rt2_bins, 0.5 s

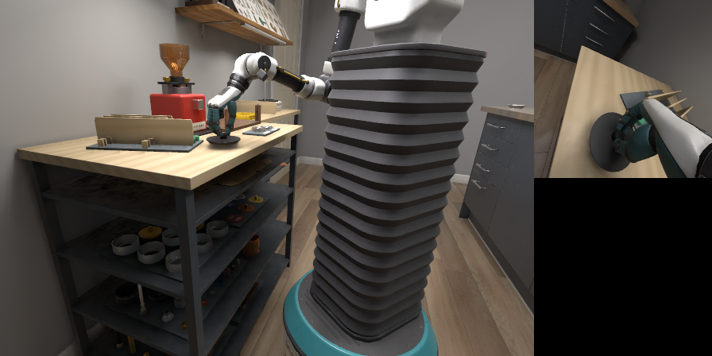R 429 -256 886, 0 -1 -100, 99 17 0, 13, tips 15 33 124, 23 61 126, 6 61 125, -10 42 56, -22 42 51. Base. Camera 720 560 1025, -46 -83 -32, -88 48 2

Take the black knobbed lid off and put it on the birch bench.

0 127 128 115 128 128 128 255 128 128 128 128 128 128 128 128 128 128 128 128 128 128 128 128 128 128
